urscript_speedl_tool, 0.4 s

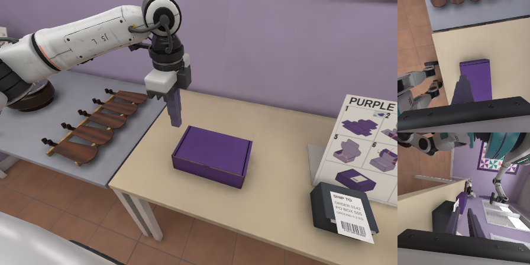R 449 449 100, -88 15 45, -14 -99 6, 24. L -62 343 379, 1 100 3, 33 -3 94, 0. Base. Camera 567, 0 71 70, 100 0 0

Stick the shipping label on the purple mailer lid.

speedl(in_tool([0.000, -0.012, 0.006, -0.02, -0.01, 0.01]), a=5) # right
rq_move(207) # right
speedl(in_tool([0.000, 0.000, 0.000, 0.00, 0.00, 0.00]), a=5) # left
rq_move(255) # left
set_base([0.000, 0.000, 0.000])
